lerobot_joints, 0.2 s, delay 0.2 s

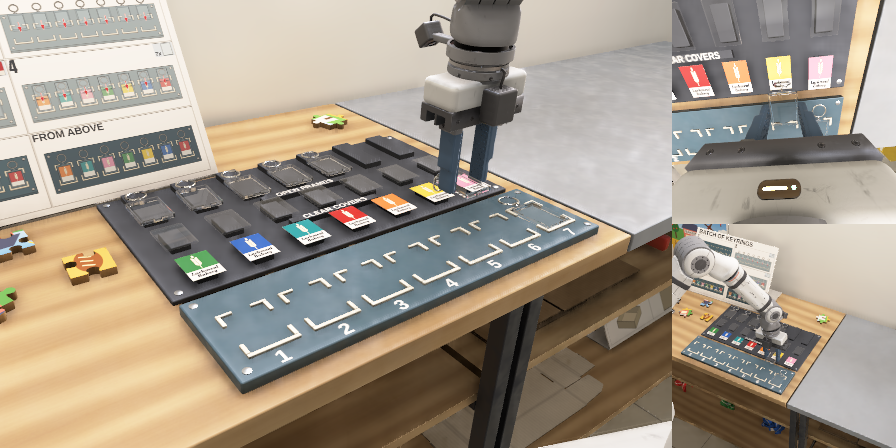R joints 12 40 105 -1 33 -32, 585 -109 39, 3 -2 -100, 36 -93 3, 40. Torso joints 483. Camera 0 197 317, 85 -23 -47, -24 -97 2
{"j1.pos": 11.6, "j2.pos": 39.6, "j3.pos": 105.3, "j4.pos": -0.9, "j5.pos": 33.0, "j6.pos": -32.0, "grip.pos": 36, "t1.pos": 482.8}

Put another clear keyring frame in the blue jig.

{"j1.pos": 15.0, "j2.pos": 37.2, "j3.pos": 113.6, "j4.pos": -1.1, "j5.pos": 27.4, "j6.pos": -35.2, "grip.pos": 34, "t1.pos": 482.8}
